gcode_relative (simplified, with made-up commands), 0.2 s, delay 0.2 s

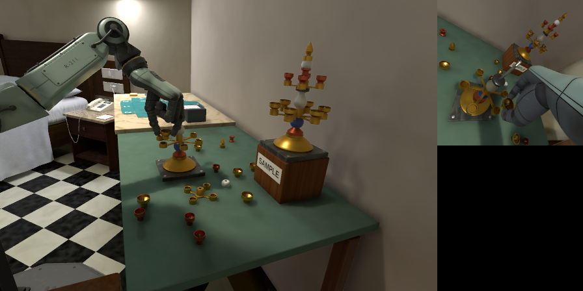R 408 160 149, 0 -9 -100, 98 -17 1, 13, tips 19 34 148, 20 78 150, 8 54 76, -14 52 68. Base. Camera 493 -496 366, 9 93 -37, 100 -8 5

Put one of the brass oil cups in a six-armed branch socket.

G91 G1 X-0.3 Y0.3 Z-0.1 A0.0 B0.0 C0.0 S0.0
